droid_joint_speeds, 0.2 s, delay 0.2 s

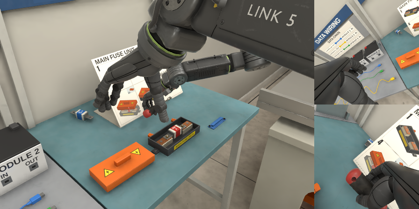R joints 50 21 -63 65 32 -52 44, 643 -106 73, -2 7 -100, 100 7 -1, 20, tips 14 22 104, 18 55 105, 3 54 105, -10 54 102, -22 53 92. L joints 38 111 -23 128 94 -60 33, 399 377 425, 0 0 -100, -100 0 0, 81, tips 13 10 103, 18 -89 104, 3 -90 105, -11 -90 102, -24 -88 86. Torso joints 883. Base. Camera 201 678 648, 40 -76 -51, -89 -46 -1

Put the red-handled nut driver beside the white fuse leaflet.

[-0.04, -0.17, -0.04, -0.41, -0.03, 0.26, -0.06, 0.98, -0.005, -0.002, 0.004, 0.000, 0.000, 0.000, 0.000, 0.000, 0.000, 0.002, -0.006, 0.000, 0.000, 0.000, 0.000, -0.01, -0.01, 0.00, 0.00, -0.01, 0.00, 0.00, 0.00, 0.000, 0.000, 0.000, 0.000, 0.000, 0.000, 0.000, 0.000, 0.000, 0.000, 0.000, 0.000, 0.000, 0.000, 0.000, 0.001, 0.000, 0.000, 0.00]
